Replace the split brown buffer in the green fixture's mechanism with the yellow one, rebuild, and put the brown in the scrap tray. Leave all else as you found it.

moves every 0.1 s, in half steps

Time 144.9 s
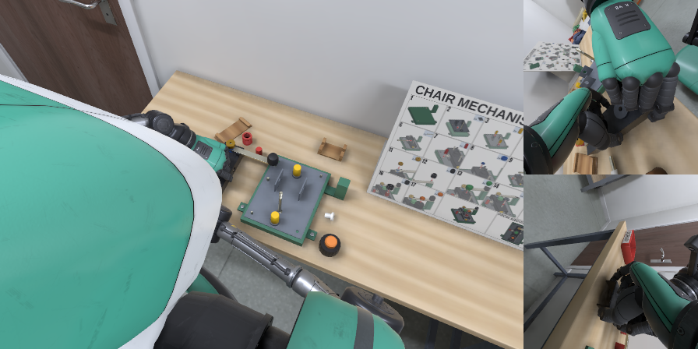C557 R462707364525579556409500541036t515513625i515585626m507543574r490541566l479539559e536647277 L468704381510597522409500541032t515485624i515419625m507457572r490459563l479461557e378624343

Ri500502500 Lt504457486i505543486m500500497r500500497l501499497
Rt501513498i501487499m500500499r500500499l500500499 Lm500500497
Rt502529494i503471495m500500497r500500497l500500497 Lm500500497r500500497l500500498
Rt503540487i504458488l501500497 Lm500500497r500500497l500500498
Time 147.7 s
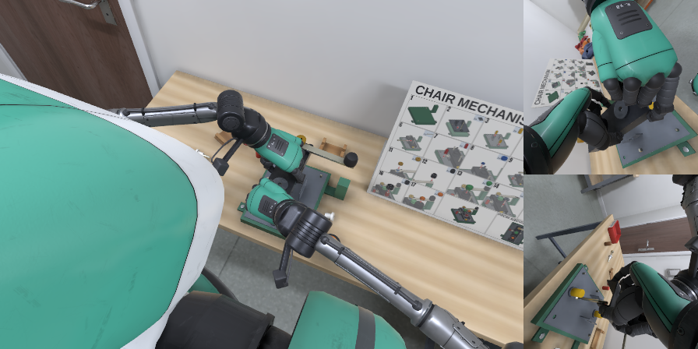C557 R505679346525579556409500541032t515517624i513583625m507545562r490543556l478542551e575624253 L511676364508597522409499541033t515484625i517419625m507455563r490457556l478459551e403624353

R506526499 L504518494
hold
hold
hold
hold
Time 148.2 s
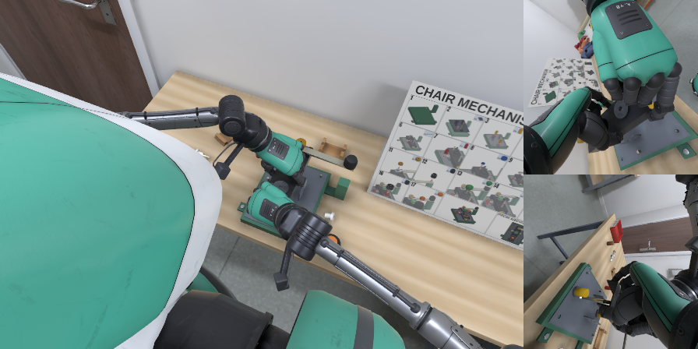C557 R505681346525579556409500541032t515517624i513583625m507545562r490543556l478542551e575625253 L511678363509597522409499541033t516485624i517419625m507455563r490457556l478459551e404625352

R503504501t500541486 L500498496
R504508500 L502502495
R504510498 L501504493
R502510499 L501504493
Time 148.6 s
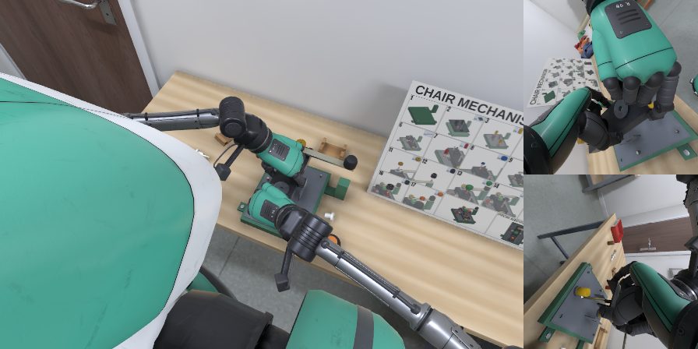C557 R506682345525579556409500541032t515517624i514583625m507545562r490543556l478542551e575625252 L512679363509597522409499541033t516485624i517419625m507455563r490457556l478459551e404625352

hold
R501504502501498497500
hold
hold
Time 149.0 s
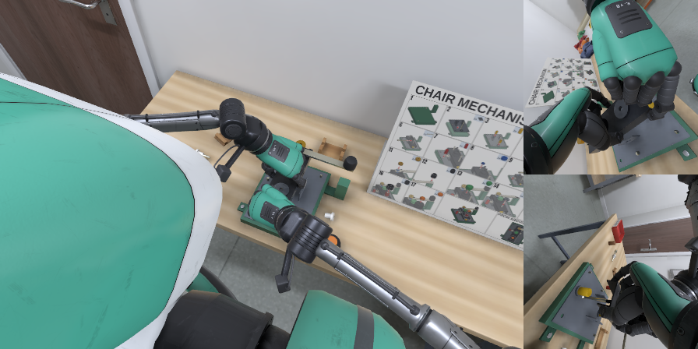C557 R506683345525579556408500540032t515517624i514583625m507545562r490543556l478542551e574625252 L512680363509597522409499541033t516485624i517419625m507455563r490457556l478459551e404625352

R501502502500500500500
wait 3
R501504502 L500498496
R501506502 L499500494
R501508502 L499502494
R501508502 L499502494
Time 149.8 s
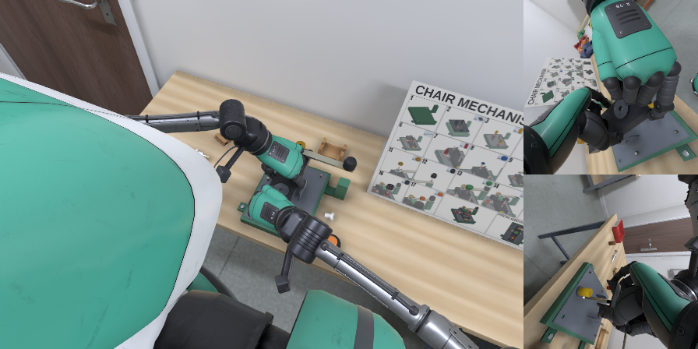C557 R506684345525579556408500540032t515517624i514583625m507545562r490543556l478542551e574625252 L512681363509597522409499541033t516485624i517419625m507455563r490457556l478459551e404626352

R503508501 L500502496
R503510501 L500502496
R503510501 L500502496
R501510502 L499504494
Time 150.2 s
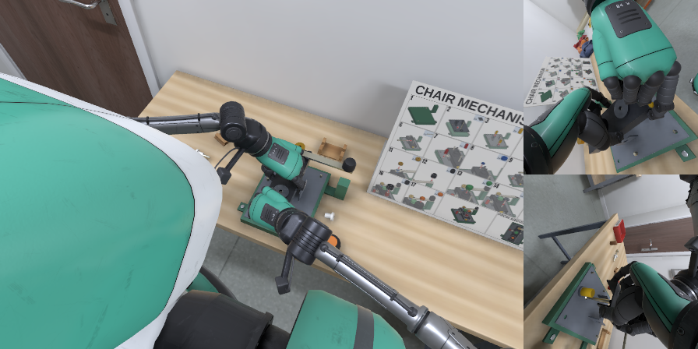C557 R506685345525579556408500540032t515517624i514583625m507545562r490543556l478542551e574626252 L512682363509597522409499541033t516485624i517419625m507455563r490457556l478459551e404626351

R501508502
Rt499541485 L500498496
hold
hold
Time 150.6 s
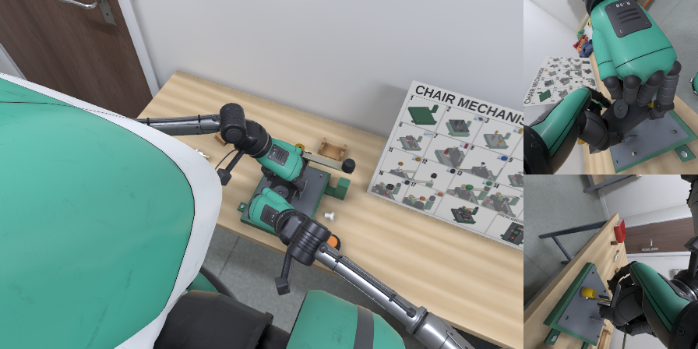C557 R506686345525579556408500540032t514516624i514582625m507545562r490543556l478542551e574626252 L511683363509597522409499541033t517485625i516419625m507455563r490457556l478459551e404627351

hold
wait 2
R503504501 L501498493
R503508501 L501502493
R503512501 L501506493
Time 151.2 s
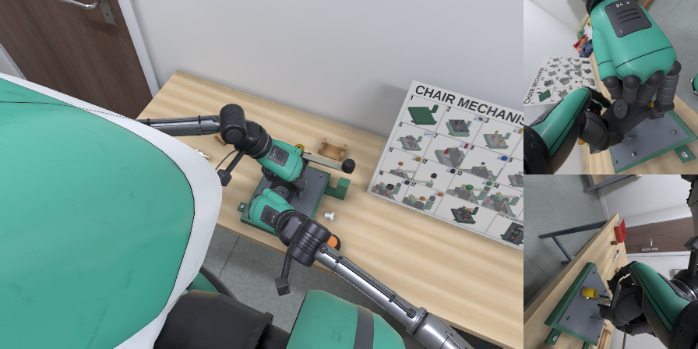C557 R506687345525579556408500540032t513516624i514582625m507545562r490543556l478542551e574627252 L512684363509597522409499540033t517485625i516419625m507455563r490457556l478459551e405627351

R503514501 L501506493
R503514501 L501506493
R503512501 L501504493
R501510502 L501504493
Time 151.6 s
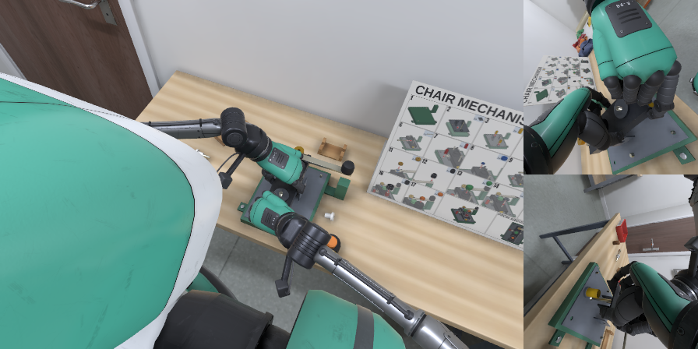C557 R506689345525579556408500540032t513516624i514582625m507545562r490543556l478542551e573627251 L512686363509597522409499540033t517485625i516419625m507455563r490457556l478459551e405628350

R501510502 L499504494
R501508502 L499502494
R501506502 L499500494
R502506504 L502500495
